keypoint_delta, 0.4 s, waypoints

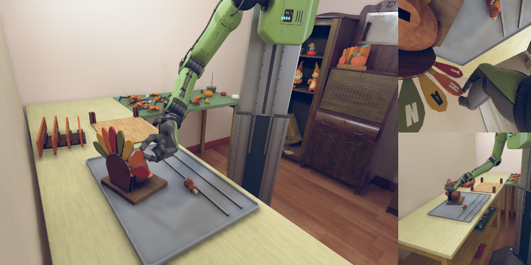R -131 297 569, -55 -10 -83, 51 75 -43, 2, tips 16 34 123, 16 59 124, 6 43 73, -10 40 64. Base. Camera 495, 2 37 93, 100 -6 0

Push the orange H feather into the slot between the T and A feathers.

R501499499498496503502502499t500496501i499505501m500500502r500500502 B500500500
